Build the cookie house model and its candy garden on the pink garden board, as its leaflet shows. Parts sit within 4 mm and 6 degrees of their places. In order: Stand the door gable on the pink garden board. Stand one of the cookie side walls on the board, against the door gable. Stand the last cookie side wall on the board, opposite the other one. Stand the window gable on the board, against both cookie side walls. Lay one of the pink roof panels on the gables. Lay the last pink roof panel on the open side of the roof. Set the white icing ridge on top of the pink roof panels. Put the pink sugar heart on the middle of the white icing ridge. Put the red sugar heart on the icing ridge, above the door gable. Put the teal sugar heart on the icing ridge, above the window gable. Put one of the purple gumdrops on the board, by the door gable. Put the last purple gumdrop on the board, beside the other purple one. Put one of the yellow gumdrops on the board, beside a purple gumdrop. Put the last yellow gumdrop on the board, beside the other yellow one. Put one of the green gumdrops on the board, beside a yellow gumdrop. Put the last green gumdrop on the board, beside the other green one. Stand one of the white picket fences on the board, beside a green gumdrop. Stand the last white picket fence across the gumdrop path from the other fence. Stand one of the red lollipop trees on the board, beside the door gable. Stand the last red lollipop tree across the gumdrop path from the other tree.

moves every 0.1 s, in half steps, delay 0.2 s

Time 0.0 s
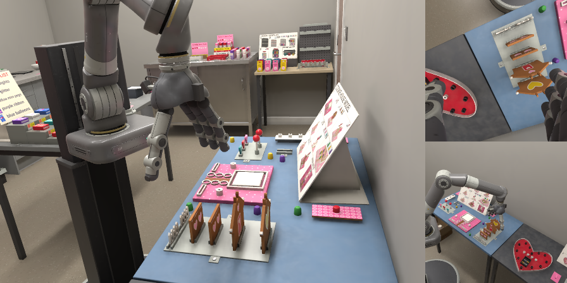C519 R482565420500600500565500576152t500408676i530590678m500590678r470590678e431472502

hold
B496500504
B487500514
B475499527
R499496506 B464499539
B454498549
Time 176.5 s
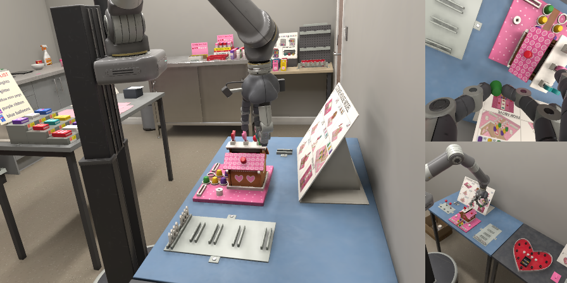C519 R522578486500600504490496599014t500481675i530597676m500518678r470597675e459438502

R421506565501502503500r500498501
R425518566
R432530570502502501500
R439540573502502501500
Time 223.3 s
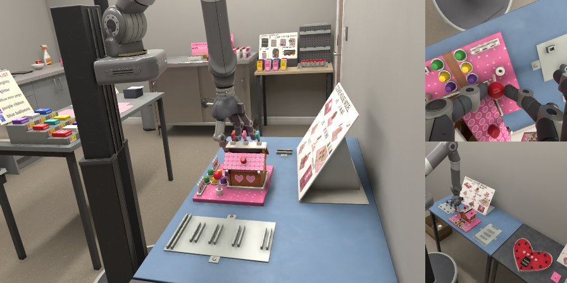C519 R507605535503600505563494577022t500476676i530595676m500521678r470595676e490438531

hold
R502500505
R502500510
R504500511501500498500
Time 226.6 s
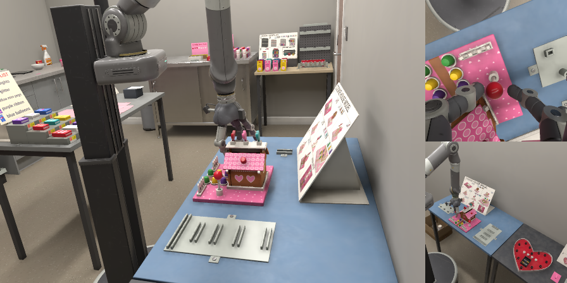C519 R508611539504600506563493577036t500469676i530619662m500528678r470617664e496443534

Ri500504497
hold
Ri500501499
Rt500499500m500502500
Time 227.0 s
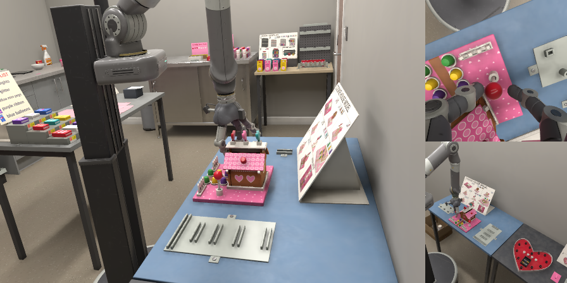C519 R508611539504600506563493577036t500469676i530625657m500528678r470624657e496443534

R500486500t500490500m500510500
R500464500t500482500i500504497m500518500
R491446509497492501500t500476500i500503497m500524500
R479436521496480503500t500475500i500503497m500524500
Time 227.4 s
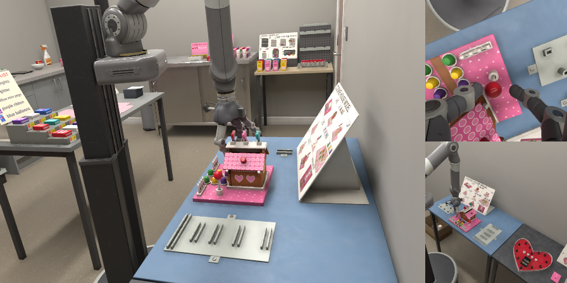C519 R508605539504600506563493578059t500458676i530623659m500541678r470624657e493440533

R479426530496472503500
R481416531495466502500
R490418522494466504500
R499428511494468504500
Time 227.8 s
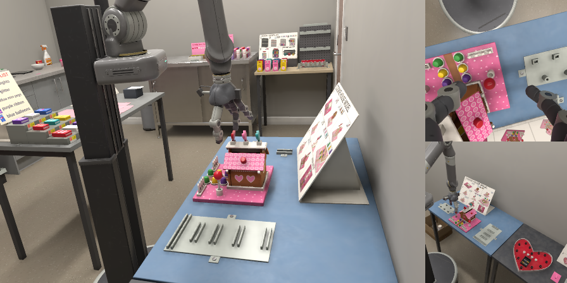C519 R504588545502600502543497590099t500438676i530624657m500560678r470624657e480425540

R505442503496474503500
R507456499499482502500
R505472498499492502500
hold
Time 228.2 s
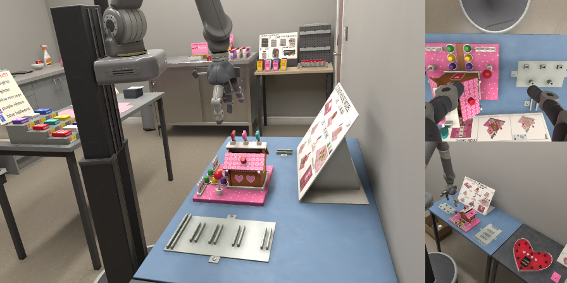C519 R505576546501600499527500596101t500437676i530625657m500561678r470624657e466416541

hold
hold
hold
hold
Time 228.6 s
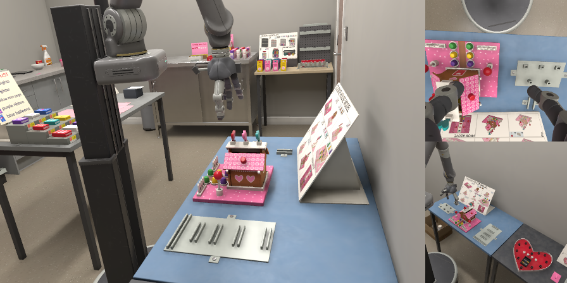C519 R505576546500600499527501596101t500437676i530625657m500561678r470624657e465416541

hold
hold
hold
hold
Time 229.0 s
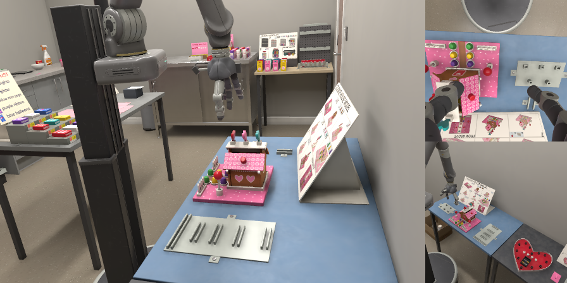C519 R505576546500600499527501596101t500437676i530625657m500561678r470624657e465416541

hold
hold
hold
hold
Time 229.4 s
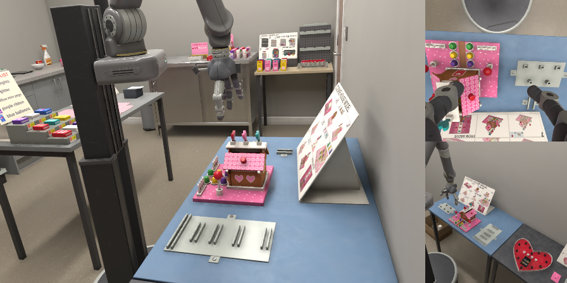C519 R505576546500600499527501596101t500437676i530625657m500561678r470624657e465416541

done
